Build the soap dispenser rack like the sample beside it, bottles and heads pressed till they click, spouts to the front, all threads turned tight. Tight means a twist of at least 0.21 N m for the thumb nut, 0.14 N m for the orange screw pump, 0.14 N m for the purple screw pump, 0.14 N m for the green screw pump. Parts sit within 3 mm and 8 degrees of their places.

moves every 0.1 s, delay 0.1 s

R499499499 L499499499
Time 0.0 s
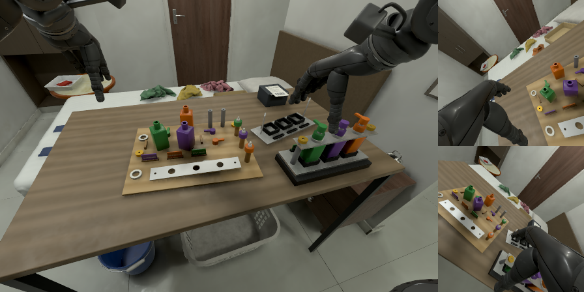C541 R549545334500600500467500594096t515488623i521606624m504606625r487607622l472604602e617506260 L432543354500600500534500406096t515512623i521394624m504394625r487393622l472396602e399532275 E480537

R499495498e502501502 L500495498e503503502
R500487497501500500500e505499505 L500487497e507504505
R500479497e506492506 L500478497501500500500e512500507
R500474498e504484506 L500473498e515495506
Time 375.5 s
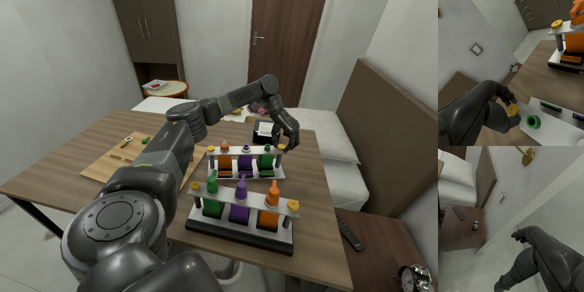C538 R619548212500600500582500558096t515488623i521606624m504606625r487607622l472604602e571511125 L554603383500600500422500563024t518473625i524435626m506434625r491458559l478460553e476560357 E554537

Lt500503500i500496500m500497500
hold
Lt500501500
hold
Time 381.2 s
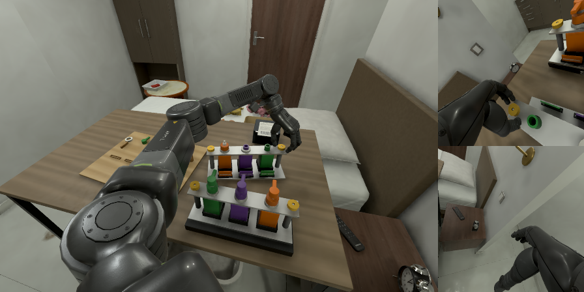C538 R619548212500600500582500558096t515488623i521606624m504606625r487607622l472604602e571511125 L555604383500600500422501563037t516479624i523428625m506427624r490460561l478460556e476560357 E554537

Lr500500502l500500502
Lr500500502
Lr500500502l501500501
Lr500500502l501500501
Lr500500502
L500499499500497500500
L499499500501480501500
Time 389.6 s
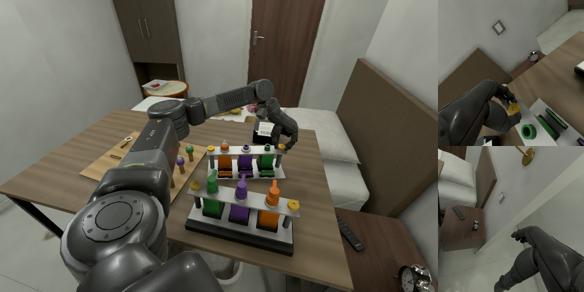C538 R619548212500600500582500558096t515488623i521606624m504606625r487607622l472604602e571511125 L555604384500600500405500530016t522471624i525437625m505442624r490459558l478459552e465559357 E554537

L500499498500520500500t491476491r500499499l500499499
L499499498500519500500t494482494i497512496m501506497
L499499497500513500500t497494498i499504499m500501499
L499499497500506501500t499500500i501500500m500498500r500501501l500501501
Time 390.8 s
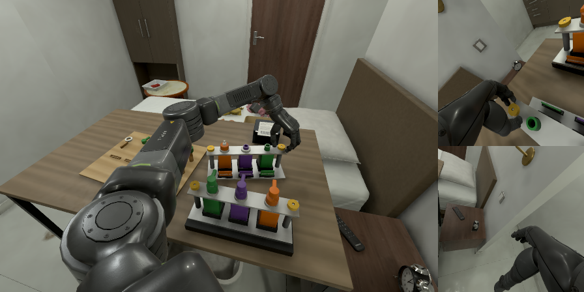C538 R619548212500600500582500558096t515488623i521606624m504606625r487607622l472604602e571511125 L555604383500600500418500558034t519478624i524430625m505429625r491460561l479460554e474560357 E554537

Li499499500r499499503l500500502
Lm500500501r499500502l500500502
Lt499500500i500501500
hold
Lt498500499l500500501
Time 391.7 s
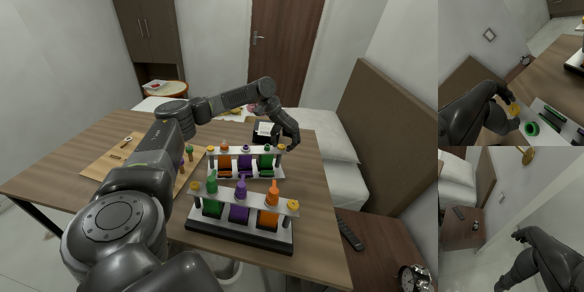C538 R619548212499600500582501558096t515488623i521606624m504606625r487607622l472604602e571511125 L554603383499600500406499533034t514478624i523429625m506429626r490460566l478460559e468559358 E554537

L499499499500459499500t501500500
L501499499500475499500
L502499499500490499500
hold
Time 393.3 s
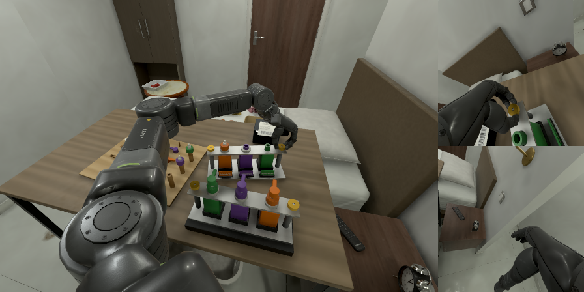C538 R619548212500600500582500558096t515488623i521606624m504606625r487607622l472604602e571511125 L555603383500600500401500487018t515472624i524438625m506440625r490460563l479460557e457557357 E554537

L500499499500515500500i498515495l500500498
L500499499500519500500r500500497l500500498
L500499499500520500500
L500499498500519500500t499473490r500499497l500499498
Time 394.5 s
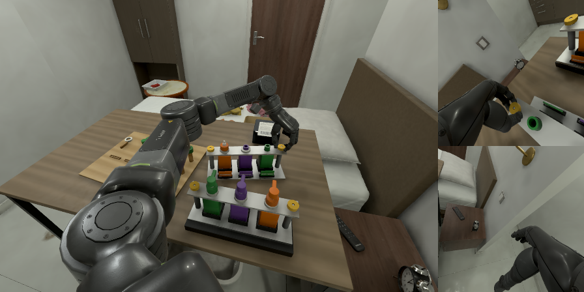C538 R619548212500600500582501558096t515488623i521606624m504606625r487607622l472604602e571511125 L555604384501600500417501556015t524471624i524436626m505444624r490458557l478458551e472559357 E554537

Lt498501500i500499500m500498500r500501501
Lt497501500m501496500
Lt497502500i500498500m501495500
Lt498502500i500498500m501495501
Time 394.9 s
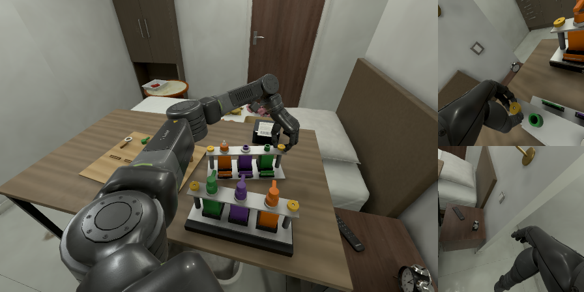C538 R619548212500600500582500558096t515488623i521606624m504606625r487607622l472604602e571511125 L555604384501600500422500562018t525473624i524435626m505444624r490459557l478458551e476559357 E554537

Lt497505500i500494500m500491500r500500502l500501501
Lt494506500i500494500m500488500r500502503l501503503
Lt493504500m501489500r500501505l500501503
Lt495500500i499499500m501495501l501501505
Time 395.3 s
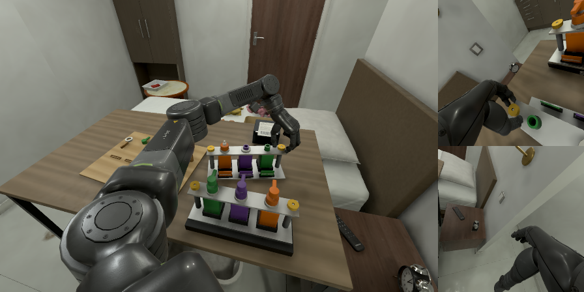C538 R619548213500600500582500558096t515488623i521606624m504606625r487607622l472604602e571511125 L555604383500600500422500563034t520479624i524429626m506430624r490460560l478460553e476559357 E554537

Lt497499500m501500501l501500504
Lr500500502l501501504
Lt499499500m500501500r500500502l500500502
Lr500500502l500500502
Lr500500502
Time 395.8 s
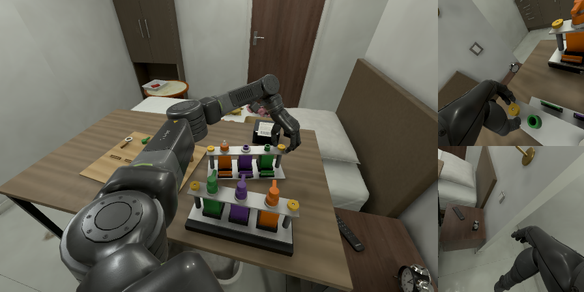C538 R619548213500600500582500558096t515488623i521606624m504606625r487607622l472604602e571511125 L555604383500600500422500563034t515478624i523429626m507429625r490460565l479461559e476559357 E554537

hold
L499494500
L499487500
L500475500r500499500
L500464499
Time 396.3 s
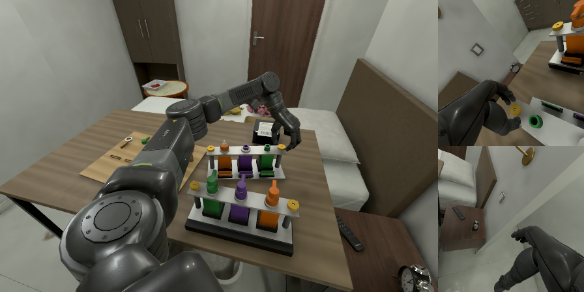C538 R619548212500600500582500558096t515488623i521606624m504606625r487607622l472604602e571511125 L554601383500600500422500563034t515478624i523429626m507429625r490460566l479461560e476558357 E554537

L500457499e503480500
L500455499
L500461500
L500471500
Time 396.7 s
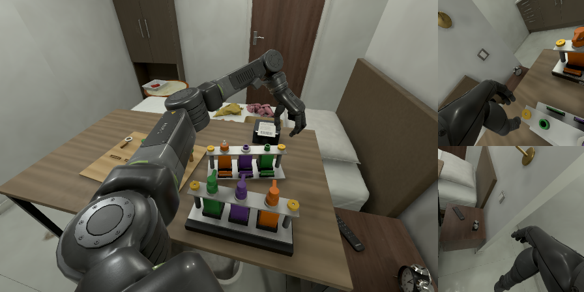C538 R619548212500600500582500558096t515488623i521606624m504606625r487607622l472604602e571511125 L555583383500600500422500563034t515478624i523429626m507429625r490460566l479461560e478551357 E554537

L499484500
L500493499
hold
hold
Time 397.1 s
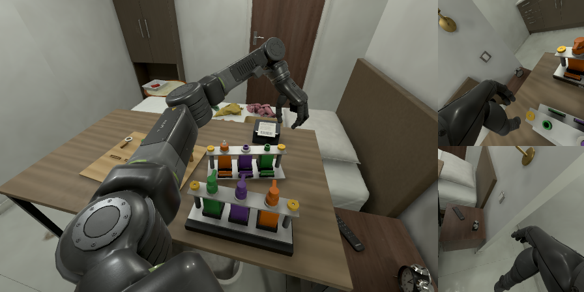C538 R619548212500600500582500558096t515488623i521606624m504606625r487607622l472604602e571511125 L555578383500600500422500563034t515478624i523429626m507429625r490460566l479461560e479548357 E554537

hold
B498503501
B492512505
B485524509
B478535514
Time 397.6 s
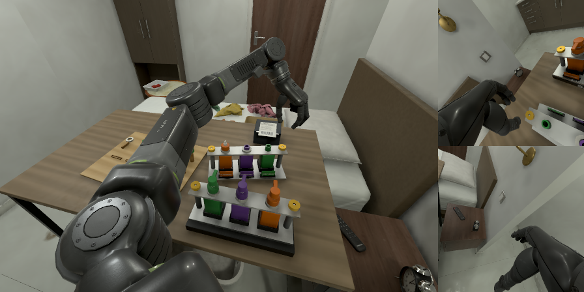C538 R619549213499600500582501558096t515488623i521606624m504606625r487607622l472604602e569511126 L554578383499600500422499563034t515478624i523429626m507429625r490460566l479461560e477548358 E554537

B472543517
B468549519
B466551520
B466551521
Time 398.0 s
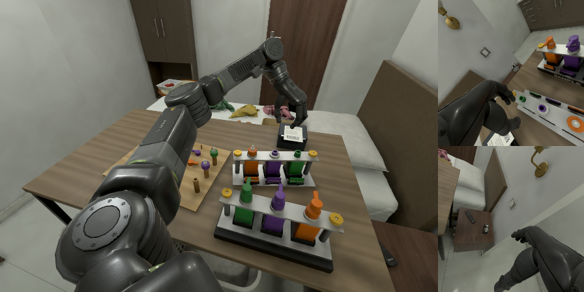C538 R618548213500600500581500558096t515488623i521606624m504606625r487607622l472604602e568511127 L553578384500600500422500563034t515478624i523429626m507429625r490460566l479461560e474548358 E554537

B469547519
B473542517
B478533513
B485522509
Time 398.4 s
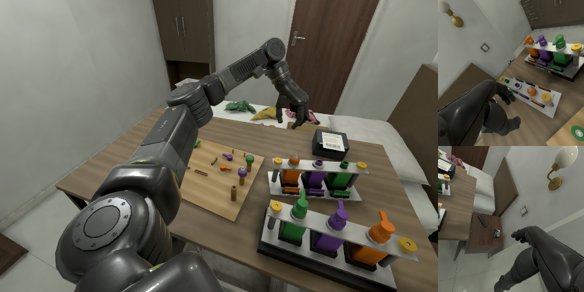C538 R619548212500600500582500558096t515488623i521606624m504606625r487607622l472604602e572511125 L555578383500600500422500563034t515478624i523429626m507429625r490460566l479461560e480548357 E554537

B493511504
L505499498
hold
hold
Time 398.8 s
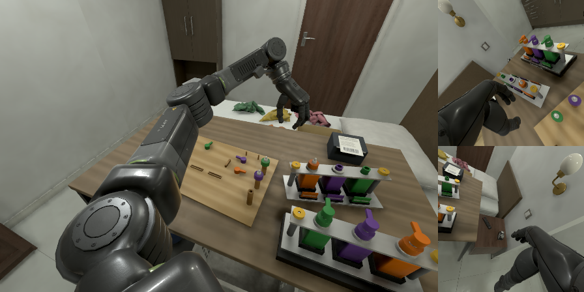C538 R620548212500600500582500558096t515488623i521606624m504606625r487607622l472604602e573512125 L556578383500600500422500563034t515478624i523429626m507429625r490460566l479461560e481548357 E554537

hold
hold
hold
hold
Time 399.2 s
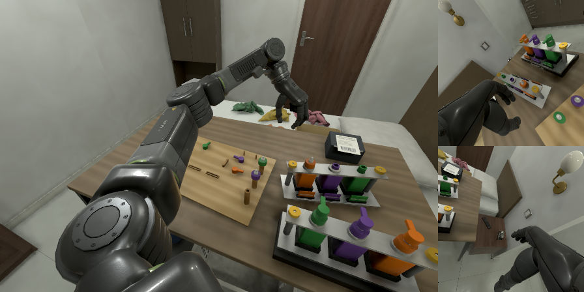C538 R619548213500600500582500558096t515488623i521606624m504606625r487607622l472604602e571511125 L555578383500600500422500563034t515478624i523429626m507429625r490460566l479461560e479548357 E554537

hold
hold
hold
hold
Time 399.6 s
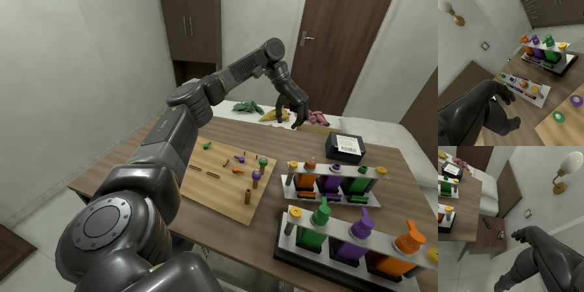C538 R619548212500600500582500558096t515488623i521606624m504606625r487607622l472604602e571511125 L555578383500600500422500563034t515478624i523429626m507429625r490460566l479461560e479548357 E554537

hold
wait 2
L499499499
hold
hold
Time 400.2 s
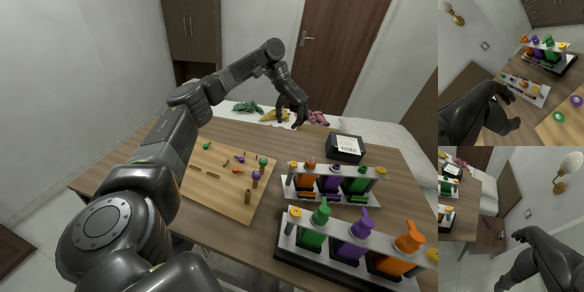C538 R619548212500600500582500558096t515488623i521606624m504606625r487607622l472604602e571511125 L554578383500600500422500563034t515478624i523429626m507429625r490460566l479461560e479548357 E554537

L499499500
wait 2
L492500503500497500500t500505500i500495500m500495500
L482502507500493500500
L469506513500488500500
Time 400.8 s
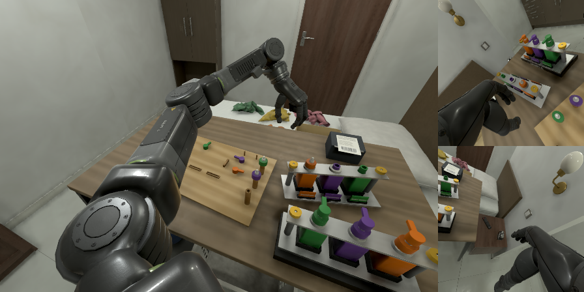C538 R619548212500600500582500558096t515488623i521606624m504606625r487607622l472604602e571511125 L553578384500600500422500562036t515478624i523427626m507427625r490460566l479461560e478548357 E554537

L458511518500484500500
L451515521500481500500
L449516522500480500500
L450517522500480500500
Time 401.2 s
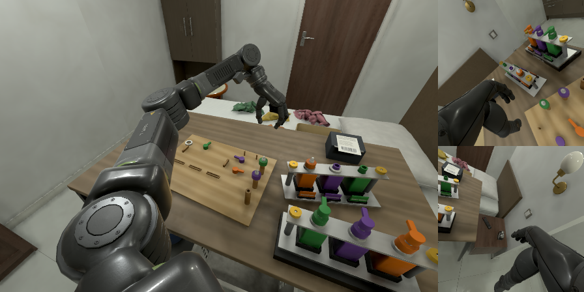C538 R619548212500600500582500558096t515488623i521606624m504606625r487607622l472604602e571511125 L538582391500600500410500544044t515482624i523424626m507424625r490460566l479461560e461551358 E554537

L450518522500480500500
L451519522500480500500
L450519522500480500500
L452519521500480500500
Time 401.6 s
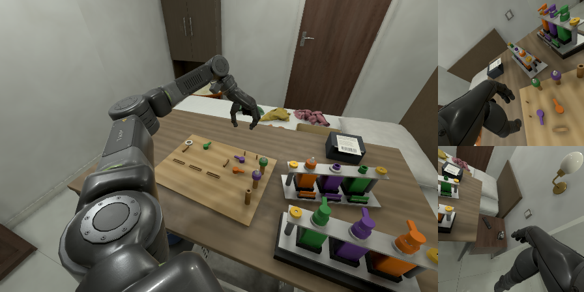C538 R619548212500600500582500558096t515488623i521606624m504606625r487607622l472604602e571511125 L517590400500600500401500517044t515482624i523424626m507424625r490460566l479461560e442554353 E554537

L451519521500480500500
L452520521501480500500
L452521522501480500500
L452522522500480500500
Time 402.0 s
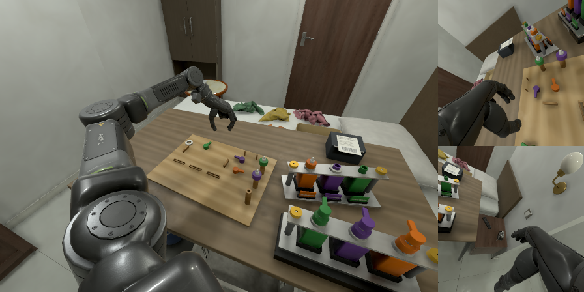C538 R619548212500600500582500558096t515488623i521606624m504606625r487607622l472604602e572511125 L497598409500600500401500488044t515482624i523424626m507424625r490460566l479461560e428553347 E554537

L453522521500480500500
L454523521500480501500
L455524520500480501500
L457526519500481500500
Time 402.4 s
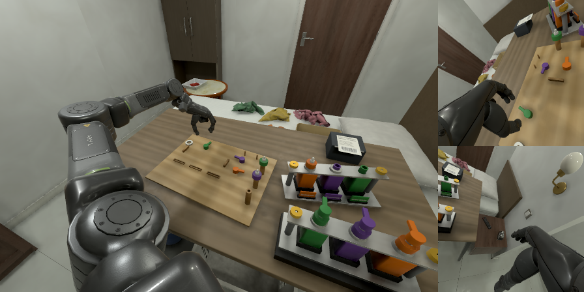C538 R619548212500600500582500558096t515488623i521606624m504606625r487607622l472604602e572511125 L477608419500600500408500460044t515482624i523424626m507424625r490460566l479461560e421551343 E554537

L461527517501482500500
L472523513501486501500
L484517507500491501500
L494510503500495501500
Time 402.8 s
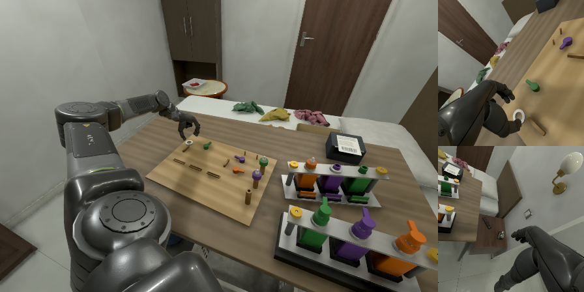C538 R619548212500600500582500558096t515488623i521606624m504606625r487607622l472604602e572511125 L462618425501600500420500440044t515482624i523424626m507424625r490460566l479461560e420551342 E554537

hold
hold
hold
hold
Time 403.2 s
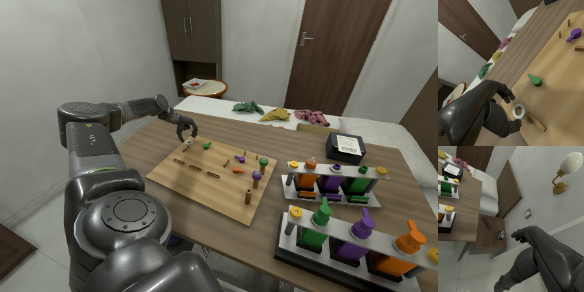C538 R619548212500600500582500558096t515488623i521606624m504606625r487607622l472604602e572511125 L459622427500600500424500435044t515482624i523424626m507424625r490460566l479461560e420551342 E554537

hold
hold
L504499500
hold
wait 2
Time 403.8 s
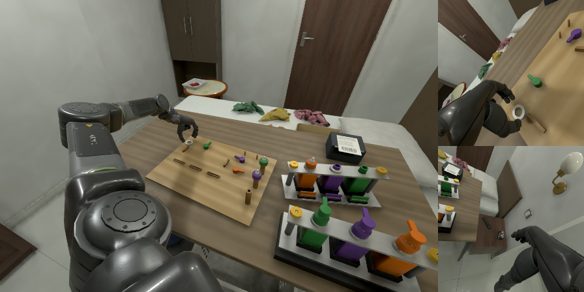C538 R619548212500600500582500558096t515488623i521606624m504606625r487607622l472604602e572511125 L460622427500600500424500435044t515482624i523424626m507424625r490460566l479461560e420551342 E554537

L502503499
L502507499500500499500
L502509499
L501509499t500497500i500503500m500503500
L502508499t500495500m500502500l500500499
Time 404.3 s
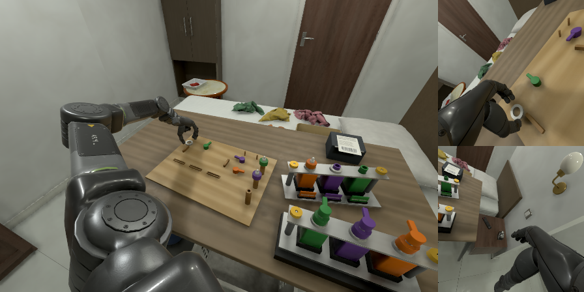C538 R619548212500600500582500558096t515488623i521606624m504606625r487607622l472604602e572511125 L460624426501600500424500435044t515482624i523424626m507424625r490460566l479461560e421552342 E554537

L502507500t500498500m500502500l500501500
L501504500t500497500i500502500m500502500l500500499
Lt500501500i500501500m500501500l501500500
Lt499501500
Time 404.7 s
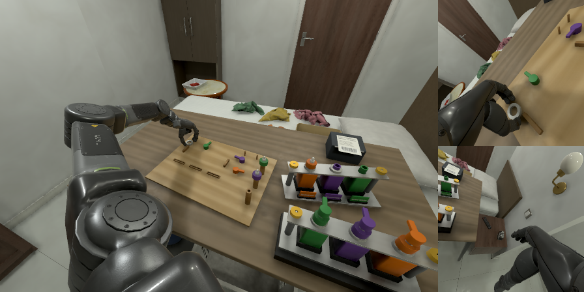C538 R619548212500600500582500558096t515488623i521606624m504606625r487607622l472604602e572511125 L460627426501600500424501435038t516479624i523427626m506426625r490460566l479461559e421552343 E554537

Lt499499500i500504500m500503500
Lt499496500i500506500m500505500
Lm500505500
Lt500496500i500506500m500505500
Lt500501500i500506500m500501500
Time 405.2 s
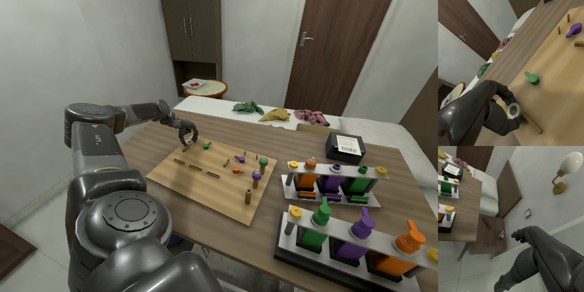C538 R619548213500600500582500558096t515488623i521606624m504606625r487607622l472604602e572511126 L460627427501600500424501435032t515478624i523432626m506431625r490459566l479461559e421552343 E554537

Li500504500
Lt500495499i500503499m500502499
Lt500492499i500503499m500503499r500500497l500500498
Lm500504499
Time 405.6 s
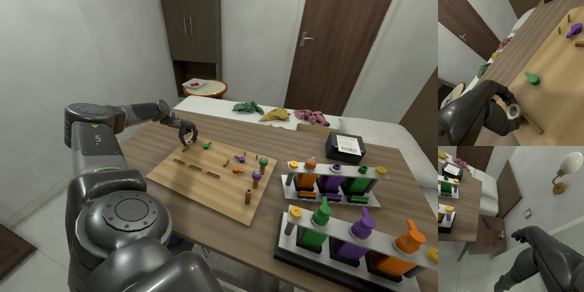C538 R619548212500600500582500558096t515488623i521606624m504606625r487607622l472604602e572511125 L460627427501600500424501435031t515479624i524434626m506432625r490459566l479461559e421552343 E554537

Li499503499r500500497l500500497
Lr500500497
Ll500500498
hold
Lr499499498l500499498
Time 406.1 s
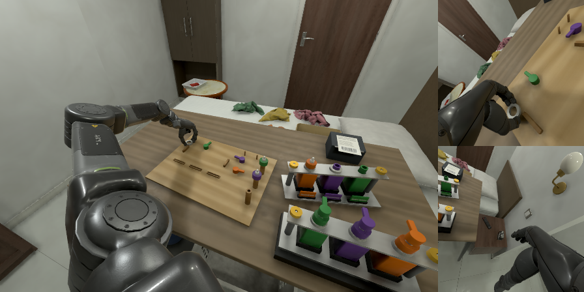C538 R619548212500600500582500558096t515488623i521606624m504606625r487607622l472604602e572511125 L460627427501600500424500435028t515477624i523435625m507433625r490460561l479461555e421552343 E554537

L501498500
L501493500
L501485500t500495499
L501477499
L508471496500499500500
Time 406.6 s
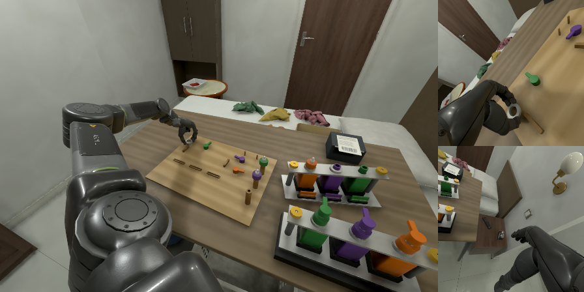C538 R619548212500600500582500558096t515488623i521606624m504606625r487607622l472604602e572511125 L460624426500600500424500435028t515477624i523435625m507433625r490459559l479460554e421552342 E554537

L519466491500498500500i500502499r500500501l500500501
L531465485500496500500
L540468481500495500500
L546474478500495500500
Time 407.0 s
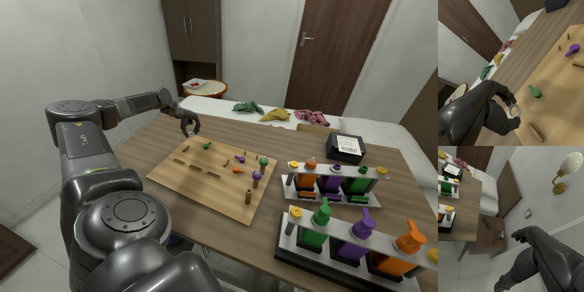C538 R619548212500600500582500558096t515488623i521606624m504606625r487607622l472604602e572511125 L467612423501600500426501433028t515477624i524435625m507433625r490459560l478460555e417548339 E554537

L549478477500495500500t500494499i500502500
L550481477500495500500r500500499l501500499
L551483476499495500500r500499499
L551484476499495500500
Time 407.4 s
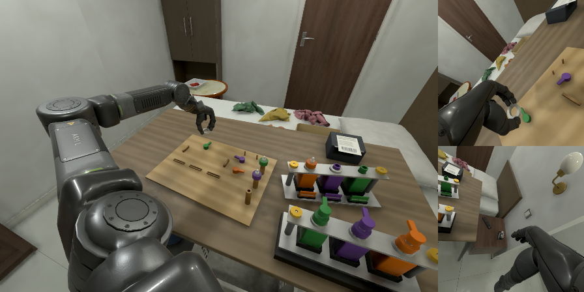C538 R619548212500600500582500558096t515488623i521606624m504606625r487607622l472604602e572511125 L486602414500600501431501428028t515477624i524435625m507433625r490459560l478460555e417547339 E554537

L551486476500495500500
L552487476500495499500
L551488476500495499500
L551488476500495500500
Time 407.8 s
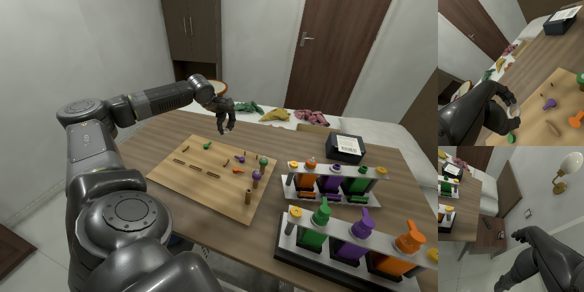C538 R619548212500600500582500558096t515488623i521606624m504606625r487607622l472604602e572511125 L503597405500600500435501424028t515477624i524435625m507433625r490458559l479460554e423551344 E554537

L552488475500496500500
L552490476499496500500e539513518
L552491475499495500500e543510517
L552492475500495500500t500495499i500501500
